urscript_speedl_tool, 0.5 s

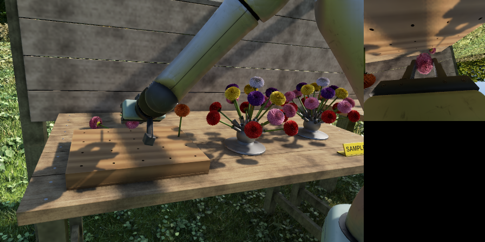R -132 230 693, -44 52 73, -88 -10 -46, 43. Base. Camera 349, 2 30 95, 100 -8 0

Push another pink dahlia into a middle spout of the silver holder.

speedl(in_tool([-0.092, -0.147, -0.118, 0.29, -0.01, 0.73]), a=5)
rq_move(165)
set_base([0.000, 0.000, 0.000])
